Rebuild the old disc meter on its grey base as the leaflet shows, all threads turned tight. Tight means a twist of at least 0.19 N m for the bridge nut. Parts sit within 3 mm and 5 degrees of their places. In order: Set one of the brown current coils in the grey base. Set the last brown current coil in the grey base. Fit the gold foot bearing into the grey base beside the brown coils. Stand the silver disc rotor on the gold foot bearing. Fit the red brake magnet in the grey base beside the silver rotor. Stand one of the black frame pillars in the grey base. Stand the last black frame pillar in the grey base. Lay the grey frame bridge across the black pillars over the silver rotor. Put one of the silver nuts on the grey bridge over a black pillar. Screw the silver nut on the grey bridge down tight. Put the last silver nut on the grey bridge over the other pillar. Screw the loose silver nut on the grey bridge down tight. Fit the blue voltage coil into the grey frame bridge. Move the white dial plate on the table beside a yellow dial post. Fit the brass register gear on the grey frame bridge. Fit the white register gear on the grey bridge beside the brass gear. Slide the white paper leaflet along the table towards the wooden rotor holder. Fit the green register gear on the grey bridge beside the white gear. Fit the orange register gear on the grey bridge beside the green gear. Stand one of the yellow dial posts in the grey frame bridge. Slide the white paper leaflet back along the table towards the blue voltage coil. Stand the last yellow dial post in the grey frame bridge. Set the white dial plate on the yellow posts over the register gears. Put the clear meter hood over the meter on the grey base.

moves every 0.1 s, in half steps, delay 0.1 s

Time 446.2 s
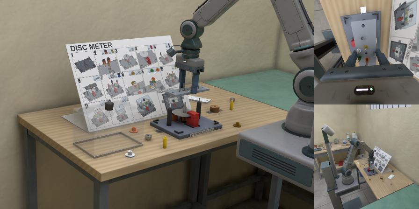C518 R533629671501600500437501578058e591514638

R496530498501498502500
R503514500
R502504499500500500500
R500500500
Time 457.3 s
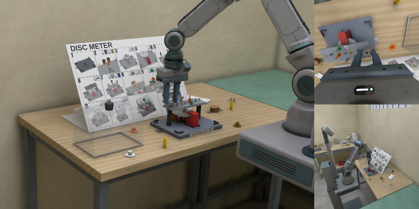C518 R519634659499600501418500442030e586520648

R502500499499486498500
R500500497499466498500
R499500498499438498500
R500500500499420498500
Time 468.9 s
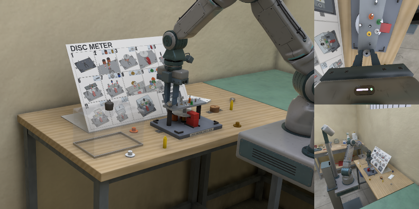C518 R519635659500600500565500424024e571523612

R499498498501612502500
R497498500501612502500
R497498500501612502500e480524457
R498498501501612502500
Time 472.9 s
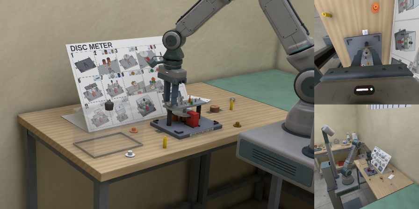C518 R518634659500600500425500566031e582519638

R500500500500390500500
R501500502500392500500
R500500500498394501500
R500502497498408501500
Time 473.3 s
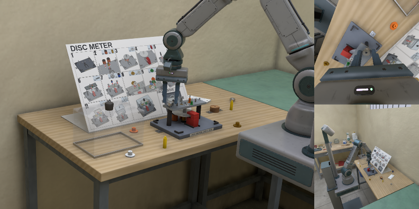C518 R518634659500600500400500495031e585519644

R500502500500428500500
R500502500500458500500
hold
hold
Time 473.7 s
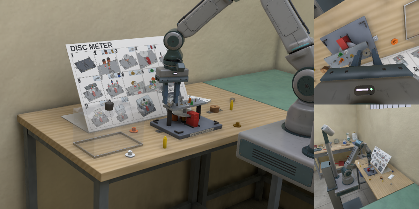C518 R518635658500600500408500461031e586520647

R500500500500500500486
hold
R500500500
hold
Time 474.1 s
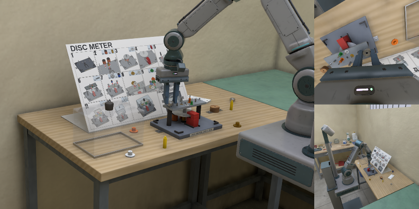C518 R519635659500600500408500461024e586520647

R499500498500504500500
R499500498500516500492
R499500498500534500500
R499500498500566500500
R499500498500594500500
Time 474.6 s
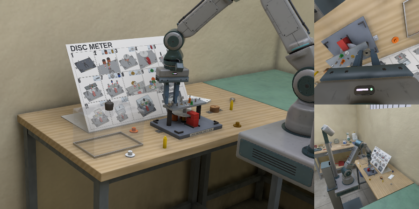C518 R519635659500600500403500477024e585520645

R497500500500608500500e485494463
R497500500500612500500
R498500501500614500500
R498500501500614500500
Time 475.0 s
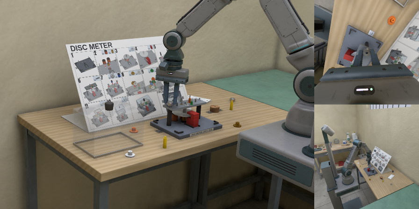C518 R519635659500600500414500550024e582519638

R498500501500614500500
R498500501500614500500
R498500501500614500500
R498500501500612500500
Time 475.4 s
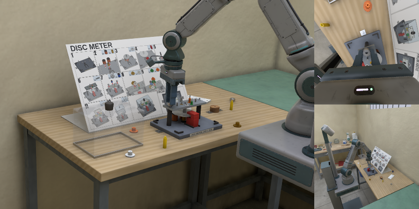C518 R519635658500600500476500597024e580519633

R498500501500612500500
R498500501500614500500
R498498501500614500500
R498498501500614500500
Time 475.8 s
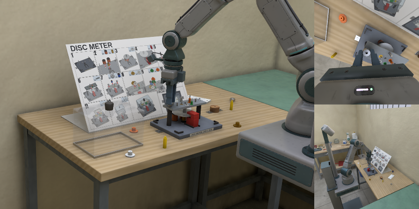C518 R519635658500600500553500585024e577519627

R498498501500614500500e484506462
R498498501500612500500
R498498501503612500500
R498498501503612500500
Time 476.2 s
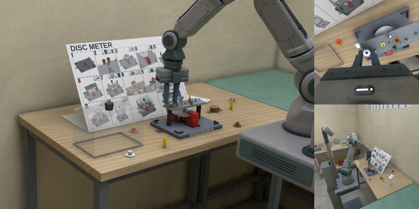C518 R519635658500600499598500521024e574520620

R498498501500612500500
R498498501500612500500
R498498501501614502500
R498498501501614502500
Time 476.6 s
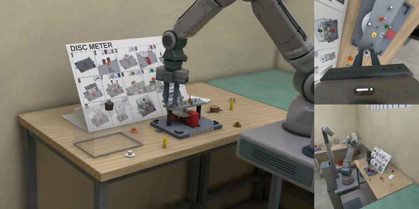C518 R519635658500600500583500445024e571523613

R498498501501612502500
R498498501501612502500
R498498501501612502500
R498498501501612502500e480526457
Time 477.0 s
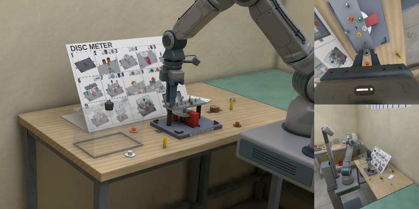C518 R519635658500600500518500402024e568526606

R497498503501612502500
R497498503501610502500
R497496503501596502500
R497496503501574502500e482526466
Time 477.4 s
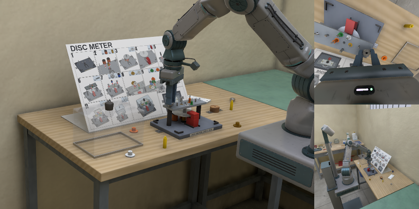C518 R519635658500600500444500417024e564531598

R497496503500542500500
R497496503502516499500
hold
R497496503501500502500
